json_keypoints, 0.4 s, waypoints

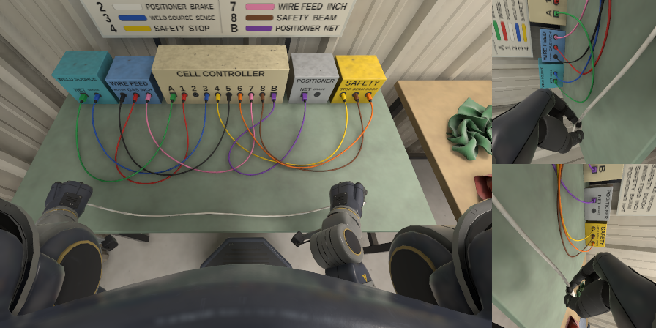R 249 -294 76, 5 -74 -67, 100 8 0, 3, tips 15 34 125, 16 59 126, 6 45 63, -10 41 57, -21 40 52. L 253 469 78, 11 71 -70, -99 15 -1, 2, tips 15 -35 125, 16 -60 126, 7 -45 63, -10 -42 57, -22 -41 51. Base. Head 0 63. Camera 92 0 620, 45 0 -89, 0 -100 0
{"right": {"points": [242.5, -205.8, 157.0, 237.6, -295.0, 76.0, 260.5, -293.2, 76.0], "thumb": [15.0, 33.9, 124.5], "index": [15.7, 59.2, 126.2], "middle": [6.5, 44.6, 63.5], "ring": [-9.8, 41.1, 57.0], "little": [-21.4, 40.5, 51.5]}, "left": {"points": [239.9, 384.4, 161.6, 242.4, 470.8, 77.6, 264.5, 467.5, 77.8], "thumb": [14.7, -34.9, 124.7], "index": [16.0, -59.8, 126.1], "middle": [6.8, -44.6, 63.2], "ring": [-10.1, -41.7, 56.6], "little": [-21.7, -41.4, 51.1]}, "base": [0.0, 0.0, 0.000], "head": [-0.001, 1.101]}

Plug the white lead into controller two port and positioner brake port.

{"right": {"points": [303.9, -196.3, 189.5, 321.0, -288.8, 114.3, 340.1, -282.6, 113.8], "thumb": [16.0, 44.5, 121.1], "index": [17.1, 48.4, 122.8], "middle": [6.4, 45.0, 63.9], "ring": [-10.4, 42.1, 57.0], "little": [-21.2, 41.0, 51.9]}, "left": {"points": [293.7, 338.9, 199.6, 318.7, 423.1, 117.3, 337.0, 415.1, 117.1], "thumb": [15.7, -44.1, 122.6], "index": [17.4, -50.9, 123.3], "middle": [6.8, -44.8, 65.2], "ring": [-10.2, -41.8, 57.6], "little": [-21.6, -41.0, 52.3]}, "base": [0.3, 0.0, 0.000]}
